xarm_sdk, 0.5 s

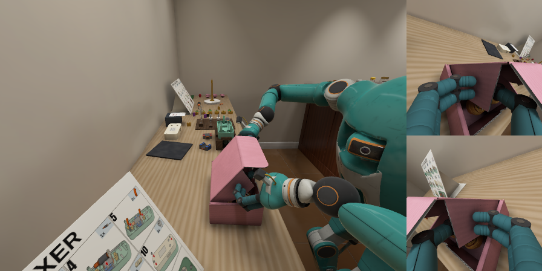R 520 -97 131, 65 62 -44, 42 -78 -46, 4, tips 0 -15 133, 12 6 129, -12 6 129. L 527 108 132, 63 -64 -43, -45 -76 47, 4, tips 0 15 133, 12 -5 129, -12 -6 130. Base. Camera 605 531 479, 4 -91 -40, -100 -3 -3
right.set_servo_cartesian([520.4, -97.2, 130.8, -133.4, -50.3, -10.4])
right.set_gripper_position(26)
right.move_thumb(0.0, -14.9, 132.6)
right.move_index(11.5, 5.9, 129.1)
right.move_middle(-11.5, 6.2, 129.5)
left.set_servo_cartesian([527.0, 108.3, 132.4, 132.6, -50.6, 9.2])
left.set_gripper_position(24)
left.move_thumb(0.0, 15.1, 132.6)
left.move_index(11.5, -5.3, 129.0)
left.move_middle(-11.5, -5.8, 129.5)
base.move(0.0, 0.0, 0.0)

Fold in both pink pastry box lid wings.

right.set_servo_cartesian([506.3, -94.2, 102.7, -121.1, -70.1, -20.8])
right.set_gripper_position(0)
right.move_thumb(0.0, 0.2, 119.9)
right.move_index(11.5, 1.2, 129.1)
right.move_middle(-11.5, 1.4, 129.7)
left.set_servo_cartesian([512.9, 107.4, 94.7, 122.6, -69.7, 17.5])
left.set_gripper_position(0)
left.move_thumb(0.0, 0.1, 120.5)
left.move_index(11.5, -1.4, 128.9)
left.move_middle(-11.5, -0.8, 129.6)
base.move(0.1, -0.1, 0.0)
